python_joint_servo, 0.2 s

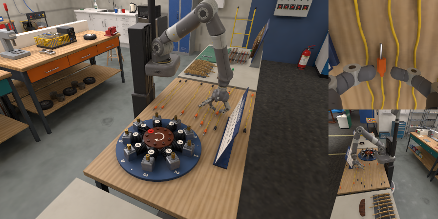R joints 26 46 14 119 -36 23 -153, 486 -104 865, -3 1 -100, -94 35 3, 24, tips 0 -25 158, 30 123 158, 0 22 160, -30 121 161. Torso joints 880. Base. Camera 410 -1305 1644, -21 80 -56, 97 25 0
arm.servo_j([0.456, 0.810, 0.240, 2.074, -0.626, 0.406, -2.675])
arm.gripper.move(0.024)
arm.move_thumb(0.000, -0.025, 0.158)
arm.move_index(0.030, 0.123, 0.158)
arm.move_middle(0.000, 0.022, 0.160)
arm.move_ring(-0.030, 0.121, 0.161)
torso.move(0.880)
base.move(0.000, 0.000, 0.000)

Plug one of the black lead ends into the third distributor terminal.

arm.servo_j([0.444, 0.842, 0.221, 2.063, -0.633, 0.377, -2.655])
arm.move_thumb(0.000, -0.025, 0.159)
arm.move_index(0.030, 0.125, 0.157)
arm.move_ring(-0.030, 0.124, 0.158)
